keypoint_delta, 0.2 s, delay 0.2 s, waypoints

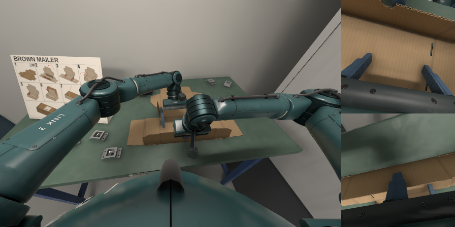R 62 386 252, -4 96 29, -99 -1 -11, 0. L 27 427 350, 7 84 -54, -99 0 -12, 110. Base. Head 0 46. Camera 445, 0 71 70, 100 0 0

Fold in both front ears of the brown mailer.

R568507495508506470500506470 L502508500495500500504500500 B500500500
